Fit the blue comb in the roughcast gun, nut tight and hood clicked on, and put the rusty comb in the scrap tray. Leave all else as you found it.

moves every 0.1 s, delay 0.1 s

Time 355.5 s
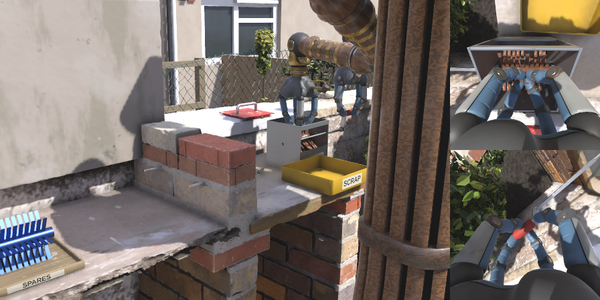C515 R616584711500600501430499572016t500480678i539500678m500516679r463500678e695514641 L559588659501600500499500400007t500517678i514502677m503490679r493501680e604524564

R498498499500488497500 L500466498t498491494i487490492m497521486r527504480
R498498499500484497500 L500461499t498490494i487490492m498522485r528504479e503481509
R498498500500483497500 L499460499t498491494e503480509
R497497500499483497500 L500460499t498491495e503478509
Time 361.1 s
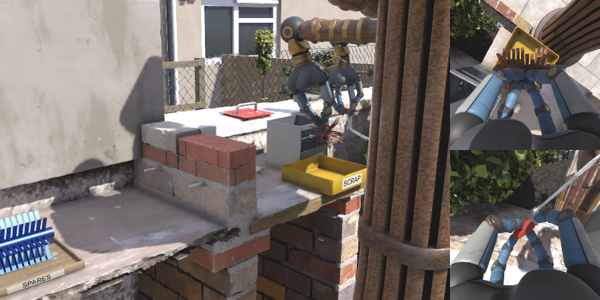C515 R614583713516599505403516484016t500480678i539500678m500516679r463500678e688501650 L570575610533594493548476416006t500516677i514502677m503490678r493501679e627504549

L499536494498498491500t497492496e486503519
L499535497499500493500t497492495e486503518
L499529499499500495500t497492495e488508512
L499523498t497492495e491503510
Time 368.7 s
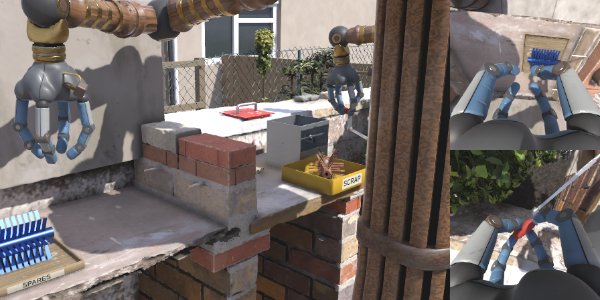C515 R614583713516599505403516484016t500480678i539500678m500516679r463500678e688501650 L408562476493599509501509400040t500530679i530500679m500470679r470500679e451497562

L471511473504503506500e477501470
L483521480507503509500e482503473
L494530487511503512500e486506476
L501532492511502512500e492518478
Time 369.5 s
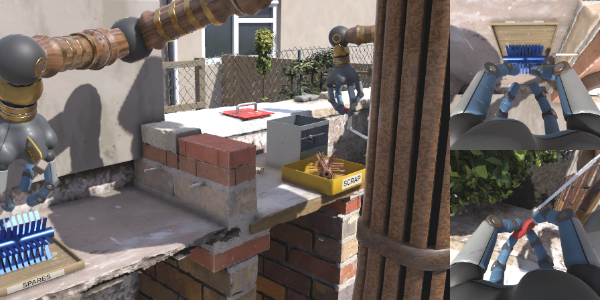C515 R614583713516599505403516484016t500480678i539500678m500516679r463500678e688501650 L397580463473591532488530405040t500530679i530500679m500470679r470500679e442512541

L503512498e506520492
hold
L501500501
hold
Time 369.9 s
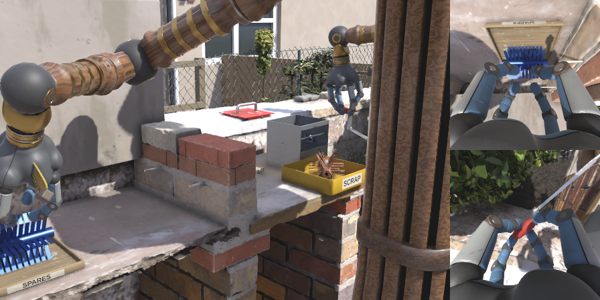C515 R614583713516599505403516484016t500480678i539500678m500516679r463500678e688501650 L398586463468587538485535408040t500530679i530500679m500470679r470500679e445522536

hold
hold
L502499499
L503499500
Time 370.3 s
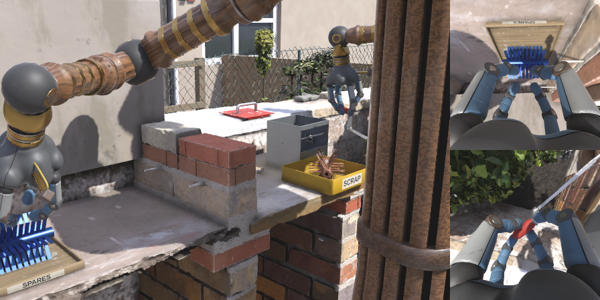C515 R614583713516599505403516484016t500480678i539500678m500516679r463500678e688501650 L398586463468587538485535408040t500530679i530500679m500470679r470500679e445522536

L502499500
hold
hold
L498505502t500499500i498500500m500502500r502500500
L495510505t500498499i495500498m500504498r504500498
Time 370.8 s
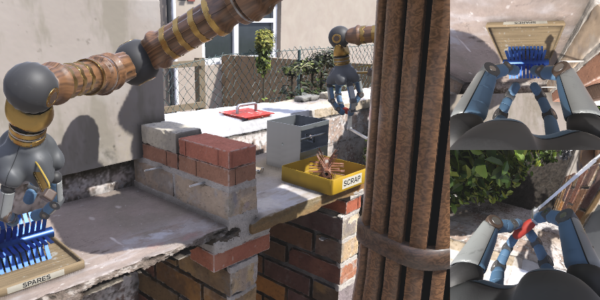C515 R614583713516599505403516484016t500480678i539500678m500516679r463500678e688501650 L399586463468587538485535407040t500530679i530500679m500470679r470500679e445523537

L493515507501499500500t500493497i489500495m500511495r511500495
L491518508500498500500t500498500i497500499m500503499r503500499e505501508
L492518508t500495498i492500497m500508497r508500497e505501508
L494516507500499501500t500491496i487500494m500513494r513500494e505502506
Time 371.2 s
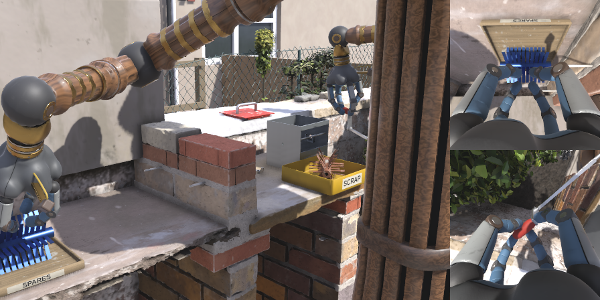C515 R614583713516599505403516484016t500480678i539500678m500516679r463500678e688501650 L395594467468587538487536407029t500526677i523500676m500477676r477500676e447524539

L496513505t500503502i506500503m500495503r495500503
L497508503
L499504501500500500500i514499506
L500501500i506499502
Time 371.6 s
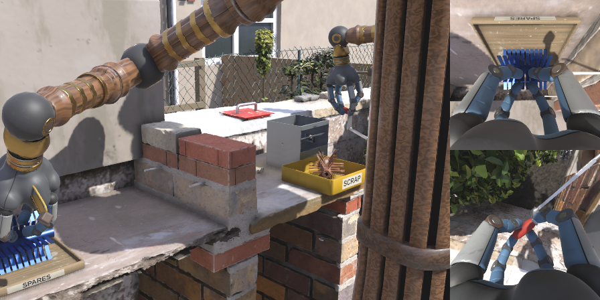C515 R614583713516599505403516484016t500480678i539500678m500516679r463500678e688501650 L393599469467586538487536407032t500527679i525500678m500475678r475500678e448525540

Li501500500
Lt500496500i496500500m500503500r503500500
L501499499t500494500i494500500m500505500r506500500
Lt500494500i494500500m500506500
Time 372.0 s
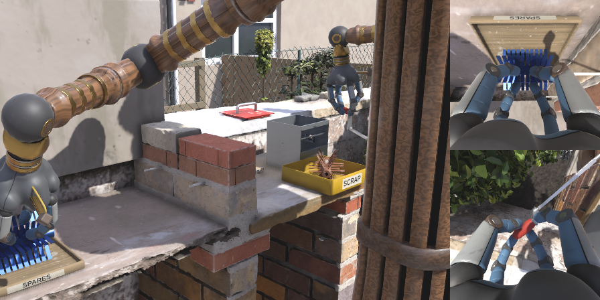C515 R614583713516599505403516484016t500480678i539500678m500516679r463500678e688501650 L393599469467586538487536407030t500525679i526500680m500475679r475500679e448525540

Lt500494499i493500499m500506499r506500499
Rt501515492m500472481 Lt500494499i493500499m500506499r506500499
Lt500494500i494500500m500505500r505500500
Lt500501500i495500500m500505500r505500500
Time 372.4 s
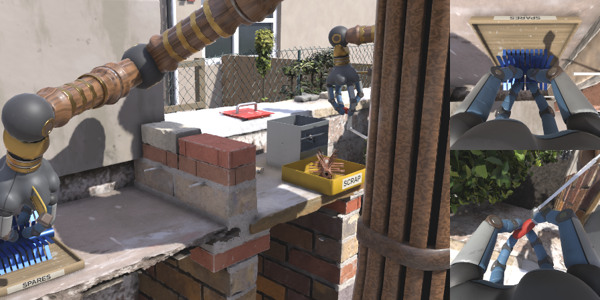C515 R614583713516599505403516484016t500480678i539500678m500516679r463500678e688501650 L393599469467586538487536407016t500518679i518500679m500482679r482500679e448525540

Lt500502500i494500500m500505500r505500500
Li496500500m500505500r505500500
Li499500499m500505500r505500500
Lm500505500r506500500
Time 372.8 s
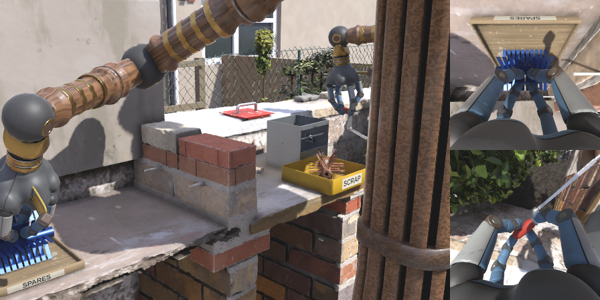C515 R614583713516599505403516484016t500480678i539500678m500516679r463500678e688501650 L393599469467586538487536407013t500520679i515501680m500487679r487500679e448525540

Lm500506500r506500500
Lt500499500i498499499m499505499r504499499
Lt500494497i490499495m499509494r509499494
Lt500490495i484499491m499514490r514499490
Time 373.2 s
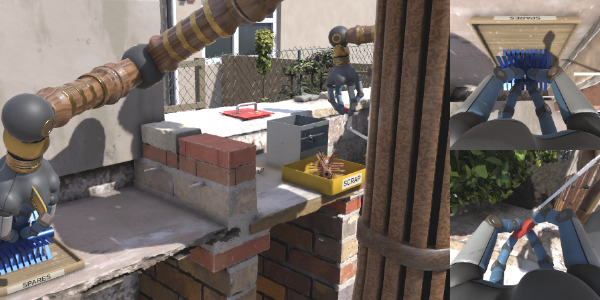C515 R614583713516599505403516484016t500480678i539500678m500516679r463500678e688501650 L393599469467586538487536407010t500519679i516501680m501489680r490501680e448525540

Lt500490494i482499490m499516489r516499489
Li485497492
Lt500493496i487496493
Li488495493r516499490
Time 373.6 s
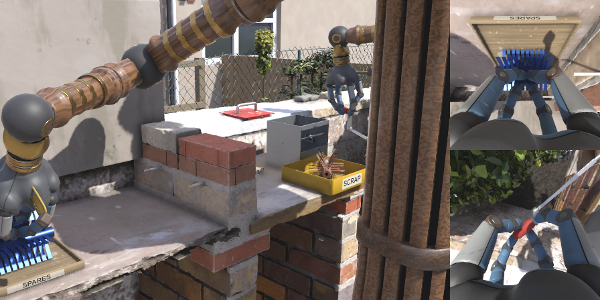C515 R614583713516599505403516484016t500480678i539500678m500516679r463500678e688501650 L393599469467586538487536407005t500515677i512503677m501491678r490501679e448525540

hold
hold
L500496500
L500490500
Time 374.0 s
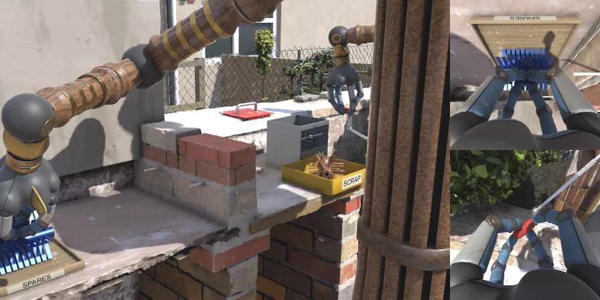C515 R614583713516599505403516484016t500480678i539500678m500516679r463500678e688501650 L393598469467586538487536407005t500515677i512503677m501491679r490501679e448525540

L500480500498500499500i488494493m499517489r518499489e499491507
L499469501496500497500t500492496i485494492m499519488r520499487e499487511
L498456502493500494500t500491495i484494490m499521485r522500485e500484516
L497449504490499491500t500490494i483493489m499523484r523500484e502482519
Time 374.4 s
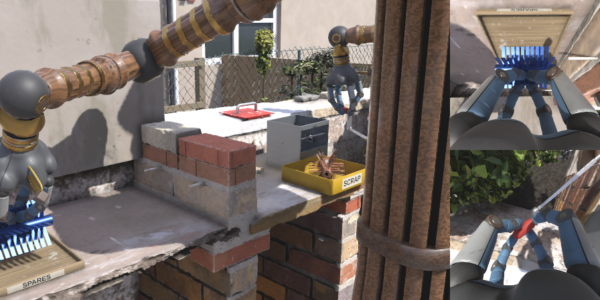C515 R614583713516599505403516484016t500480678i539500678m500516679r463500678e688501650 L392586470471590532489530405005t500515677i511503678m500491678r490501679e448520544

L496445505489499490500e502482518
L496445506489500490500t500491495e501482515
L496445505490500490500e497471515
L495446506490499490500e495452520
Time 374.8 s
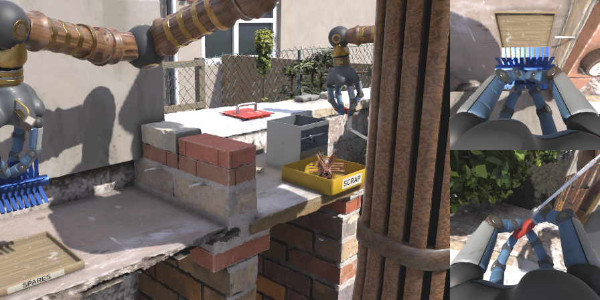C515 R614583713516599505403516484016t500480678i539500678m500516679r463500678e688502650 L391565472484597518493517402004t500515677i511503677m500491678r491501679e448514549

L497448507489499490500e497440524
Rt501515492i475500489r522501491 L501452510489500490500i484492490e503450523
L511464517492500493500e513467526
L521477525496500496500e521473531
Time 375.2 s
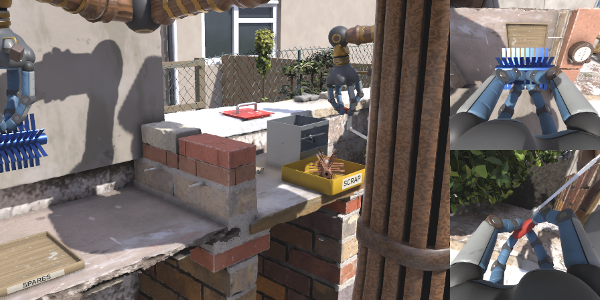C515 R614583713516599505403516484016t500480678i539499678m500516679r463500678e688501650 L391544476498600503496503400004t500515677i511503677m500491678r491501679e447492558

L530489532e531483538
L535496537e537496538
L537499538i484491490r524500483e541504537
L537499538e544501536
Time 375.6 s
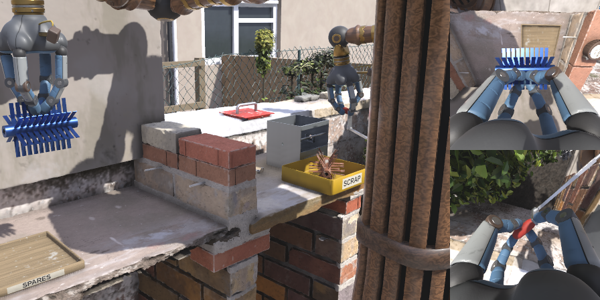C515 R614583713516599505403516484016t500480678i539499678m500516679r463500678e688501650 L406540493499600500496500400004t500515677i511502677m500491678r491501678e463485577

L537499538e547484536
L537499538e550482534
L537499538500499499500t499492496i485490491m499523484e553494530
L537499538e553501525
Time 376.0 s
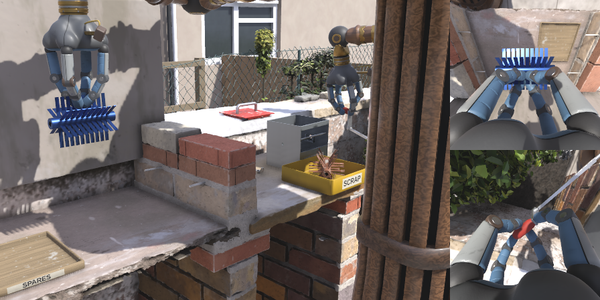C515 R614583713516599505403516484016t500480678i539499678m500516679r463500678e688501650 L421540508499600500496500400004t500515677i511502677m500491678r491501678e479481589

Re496499503 L536499538e556502523
L536499538e559503520
L536499538t499492496m499524483r525500483e559501515
L536500537e562502513
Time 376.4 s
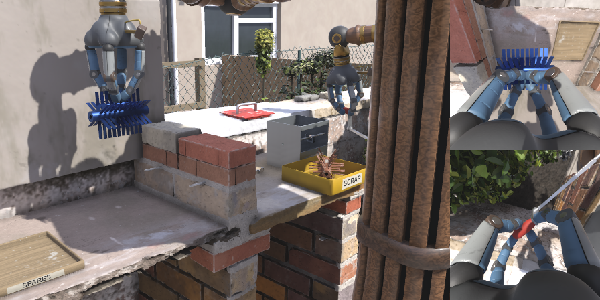C515 R614583713516599505403516484016t500480678i539499678m500516679r463500678e688500650 L437540526499600500497500400004t500514677i511502677m500491678r491501678e504481599

L535499537e563502509
L533499534e558503504
L520499520e535501501
Lt499493496i485489491r525501482e509498500
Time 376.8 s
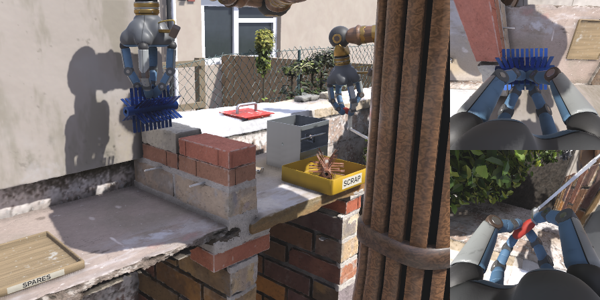C515 R614584713516599505403516484016t500480678i539499678m500516679r463500678e688500650 L453540543499600500497500400004t500514677i511502678m500491678r491501679e535483604

L498500498
hold
hold
Lt499493496m500525482r526501482
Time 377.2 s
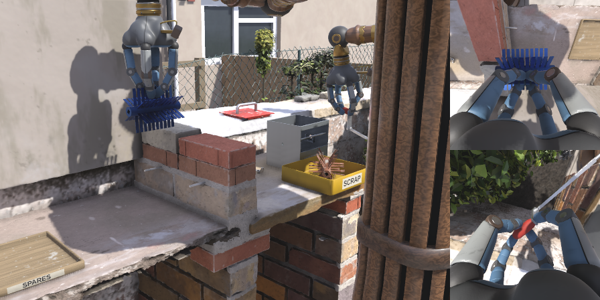C515 R614583713516599505403516484016t500480678i539499678m500516679r463500678e688501650 L452541542500600500497500400004t500514677i511502678m500491678r491501678e534482604

Le500506499
Le499518498
Lt499494496e499527497
Le498527496
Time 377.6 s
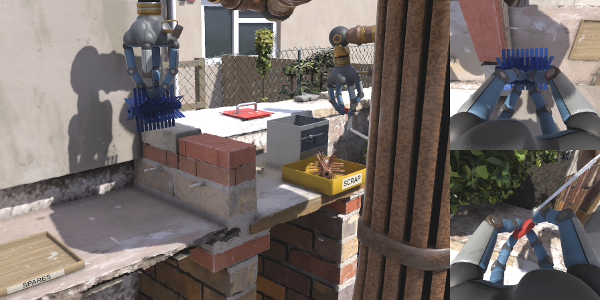C515 R614583713516599505403516484016t500480678i539499678m500516679r463500678e688501650 L452540543500600500496500400004t500514677i512502678m500491678r491501678e534489603

Rt501515491i475501488 L499499498e496526495
Le497526495
Le496525494
Lt499494497i486489491r526501481e496525494
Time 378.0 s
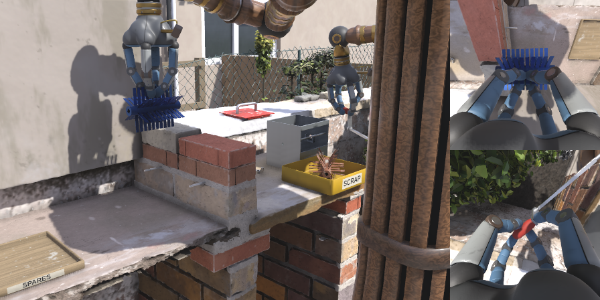C515 R614583713516599505403516484016t500480678i539499678m500516679r463500678e688501650 L452540543500600500497500400004t500515677i511502678m500491678r491501678e532501600

L507499506t499494497e512509498
L521499522t499494497e544477505
L533498534t499494497e564464504
L539498538t499494497e569480496
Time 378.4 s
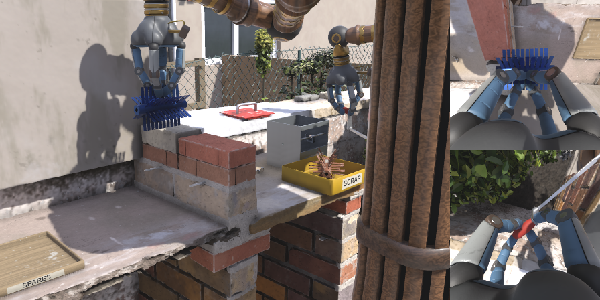C515 R614583713516599505403516484016t500480678i539499678m500516679r463500678e688501650 L460541552500600500497500400004t500515677i512502678m500491678r491501678e548495601

L538498537t499494497e564495489
L535499537t499494496m500526481
L533500537t499494496
L534499537t499494496r527501480
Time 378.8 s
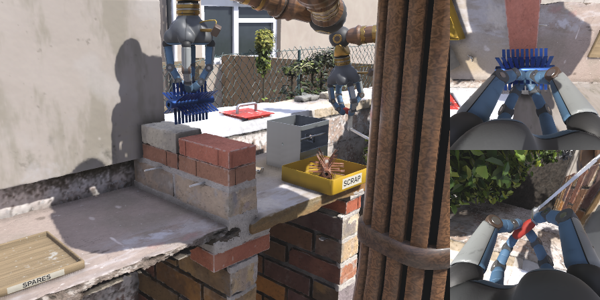C515 R614583713516599505403516484016t500480678i539499678m500516679r463500678e688501650 L475541567499600500497500400004t500515677i512502678m500491678r491501678e569495597

L536498537t499494497e546499479
L536499537t498494497e542496479
L536499536t498494497
L535498537501499499500t498494497i486489492
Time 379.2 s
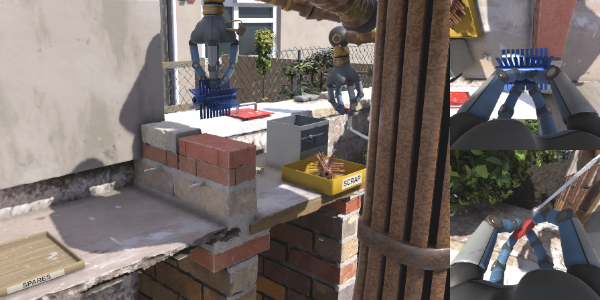C515 R614584713516599505403516484016t500480678i539499678m500516679r463500678e688501650 L491541585499600500497500400004t500515677i512502678m501491678r491501678e590495587

L535498537t498494497
L535499537t498494497e527497481
L535499537t498494497e523494483
L535498537t498494497e519496485
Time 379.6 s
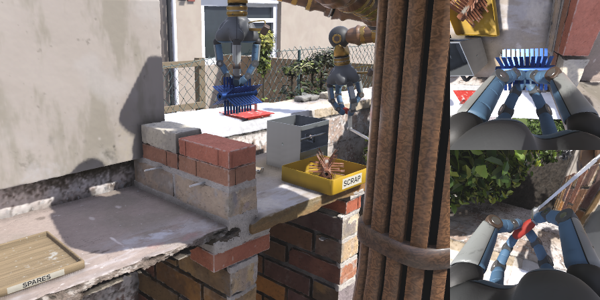C515 R614583713516599505403516484016t500480678i539499678m500516679r463500678e688501650 L509541605500600500498500400004t500515677i512502678m501491678r491501678e606494576

L535498537t498494497
L535499537t498494497e509516488
L535502536t498494497e502527490
L534507535t498494497
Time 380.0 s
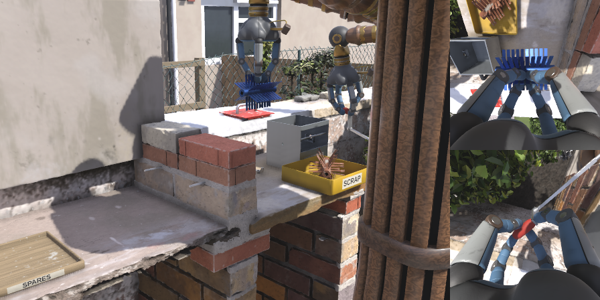C515 R614584713516599505403516484016t500480678i539499678m500516679r463500678e688501650 L525541622499600500498500400004t500515677i512502678m501491678r491501678e611500570

L533511535t498494497
L534512535t498494497
L534513535t498494496m500526480e503498498
L533514536t498494496e501497500
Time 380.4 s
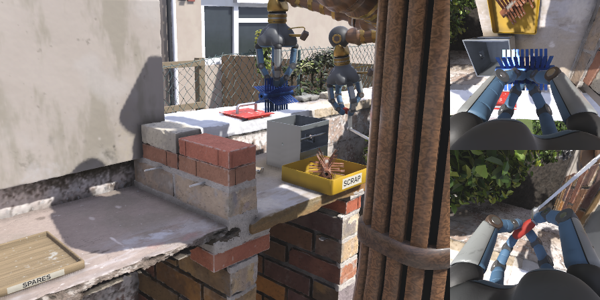C515 R614584713516599505403516484016t500480678i539499678m500516679r463500678e688501650 L541547639500600499498499400004t500515677i512502678m501491678r491501678e613501567

L533514536t498494496e498497503
L532513535t498494497r528501480e496497505
L529511531t498494497e495497506
Rt501515492i475501489r523501490 L522508525t498494497e495497506
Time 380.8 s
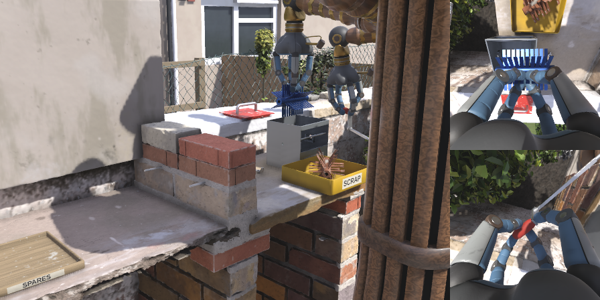C515 R614583713516599505403516484016t500480678i539499678m500516679r463500678e688500650 L554554653500600499498499400004t500515677i512502678m501491678r491502678e613501568

L513505515t498494497e495498506
L504501506t498494497m500526481e496499504
Lt498494497e497499503
L498497498t498494497
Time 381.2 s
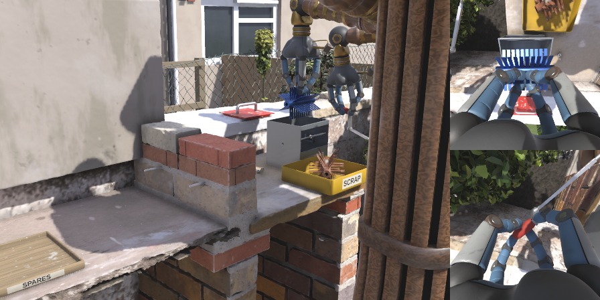C515 R614583713516599505403516484016t500480678i539499678m500516679r463500678e688500650 L560556659500600500498500400004t500515677i512502678m501491678r491502678e612500569

Lt498494497
Lt498494497
Lt498494497
L498498498t498494496
Lt498494496
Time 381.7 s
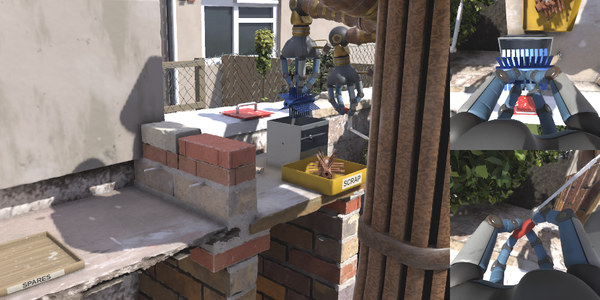C515 R614584713516599505403516484016t500480678i539499678m500516679r463500678e688500650 L559556659500600500498500400004t500515677i512502678m501491678r491502678e612500569

Lt498494497
Lt498494497
Lt498494497
Lt498494497
R500498498500503501500 L500502498501501501500t498494497
R501498497501506503500 L499508498502501501500t498494496
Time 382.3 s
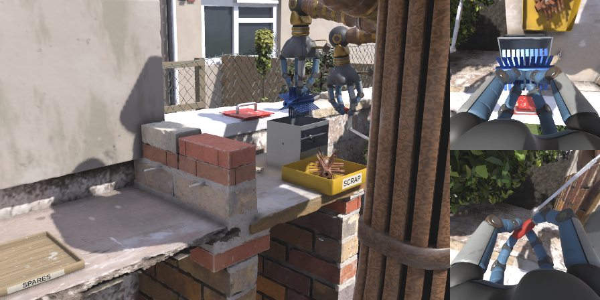C515 R614583713516599505403516484016t500480678i539499678m500516679r463500678e688500650 L559556659500600500498500400004t500515677i512502678m501491678r491502678e612500569

R502498496501509504500 L499513498502501501500t498494496
R503499496502512506500 L500515498502501501500t498494497m500527480
R503499496502513507500 L500515498t499494497
R502498495502513506500 L499513498t499494497e497507500
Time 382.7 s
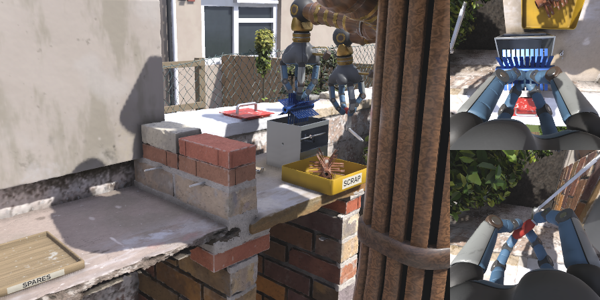C515 R615584712509599505400509501016t500480678i539499678m500516679r463500678e694505646 L559563659498600503496503400004t500515677i512502678m501491678r491502678e612506567

R502499495502513506500 L499513498t498494497e497505501
R502499495502513507500 L499513498t498494497e497505501
R503498496502513507500 L500513498t498494497e497506500
R503499496502513506500 L500515498t498494496e496508500
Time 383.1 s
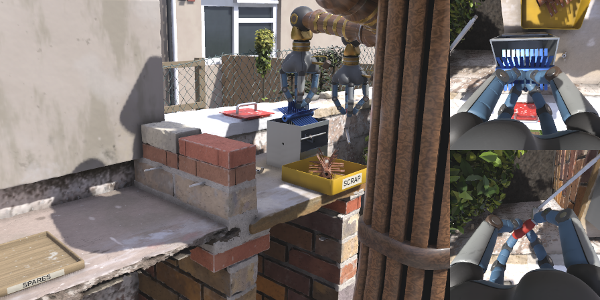C515 R616584710500600508402498521016t500480678i539499678m500516679r463500678e699510640 L559570659498600503496503400004t500515677i512502678m501491678r491502678e612509566

R503499495501513506500 L500518499t498494496e496508500
R503499495501513507500 L499520499t498494497e495510500
R502498496502513507500 L499520498t499494497e495510500
R503499495502514506500 L499520498t499494497e495509500
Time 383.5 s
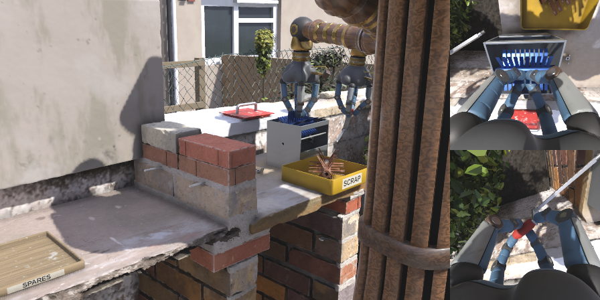C515 R617584709492599511409488541016t500480678i539499678m500516679r463500678e704516634 L559579659498600503496503400004t500515677i512502678m501491678r491502678e610513565

R503499494502513506500 L500517498t499494497e495509500
R502499495502513506500 L500514498t499494497e496507500
R502499495502513507500e507513485 L500511498t499494497e496505501
R503499495502513507500e507513485 L499509499t499494497e496504501
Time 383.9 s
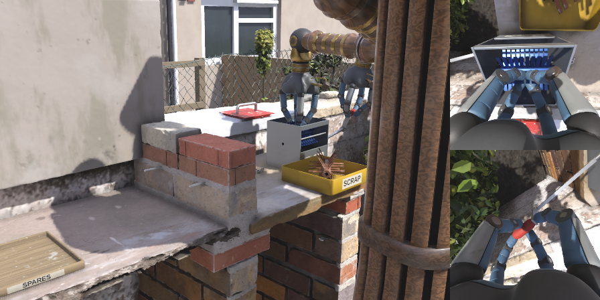C515 R618584708485598516421478558016t500480678i539499678m500516679r463500678e708522627 L559587659498600503496503400004t500515677i512502678m501491678r491502678e609516564

R502499496502511505500 L499507499t498494497e497503501
R501499497501508504500 L500504498t498494497
Lt498494497
R500498498 L500499499t498494497
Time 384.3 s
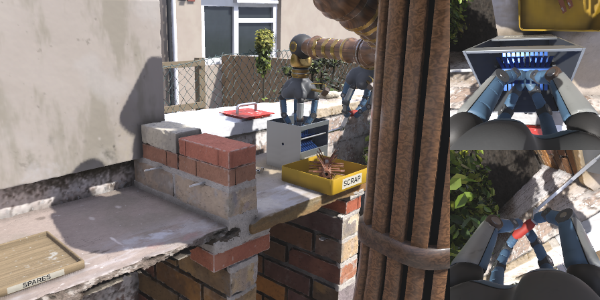C515 R619584707481596521433472568016t500480678i539499678m500516679r463500678e709526622 L559590659498600503496503400004t500515677i512502678m501491678r491502678e609518564

R500498498501500500500 Lt498494497
Lt498494497m501526481
R500498499500500500500 Lt498494497
Lt498494497
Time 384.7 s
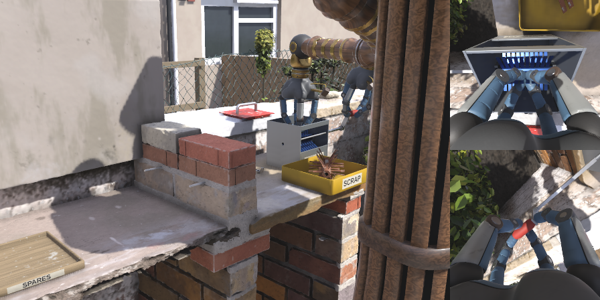C515 R619584707481596522433471568016t500480678i539499678m500516679r463500678e710526622 L559590659498600503496503400004t500515677i512502678m501491678r491502678e609518564

R499499498 Lt498494497
R498500496501500501500 Lt498494497
R497500495 Lt498494497
R497499495 Lt498494497
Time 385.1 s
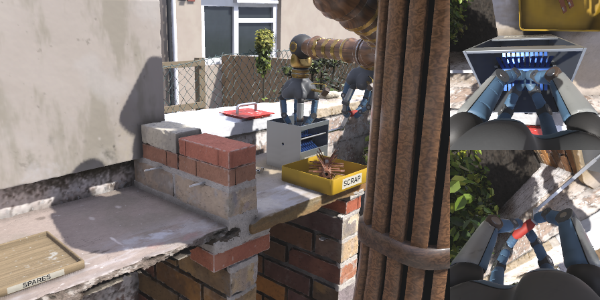C515 R619585707480596522433471568016t500480678i539499678m500516679r463500678e710527622 L559590659498600503496503400004t500515677i512502678m501491678r491502678e609518564

R496498495 Lt498494497
R495498495 Lt498494497
R495498495 Lt498494497
R496498495 Lt498494497
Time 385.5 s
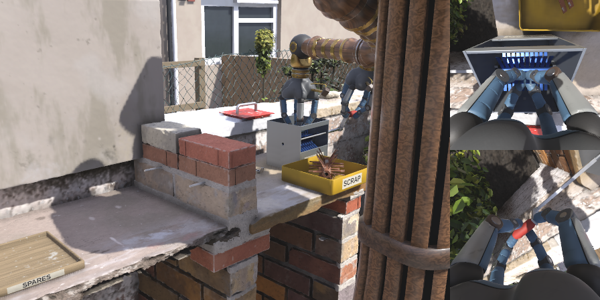C515 R617585705480595523433470568016t500480678i539499678m500516679r463500678e709528621 L559590659498600503496503400004t500515677i512502678m501491678r491502678e609518564

R496499495 Lt498494497
R496499495 Lt498494497
R496498495 Lt498494497i485488491
R496498495 Lt498494497
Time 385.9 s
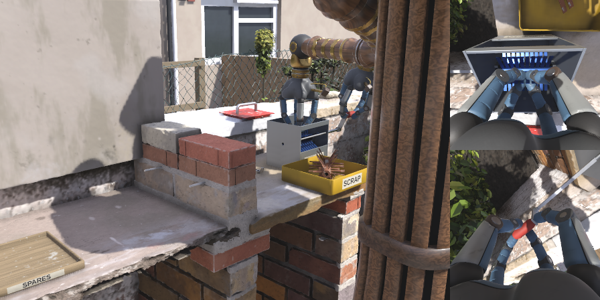C515 R615585704480595522433470568016t500480678i539499678m500516679r463500678e709528621 L559590659498600503496503400004t500515677i512502678m501491678r491502678e609518564

R496498495 Lt498494497
R496498495 Lt498494497
R496498495 Lt498494497
R496498495 Lt498494497
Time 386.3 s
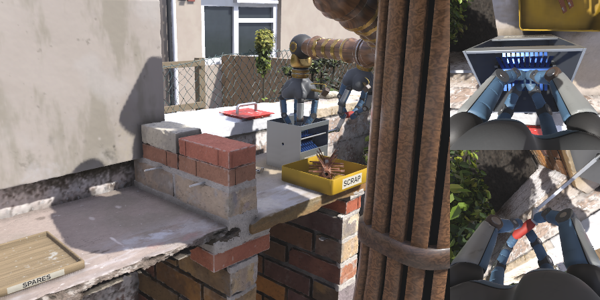C515 R613585702480595523433470568016t500480678i539499678m500516679r463500678e708529621 L559590659498600503496503400004t500515677i512502678m501491678r491502678e609518564

R496498495 Lt498494497
R496498495 Lt498494497
R496498495 Lt498494497
R496498495 Lt498494497
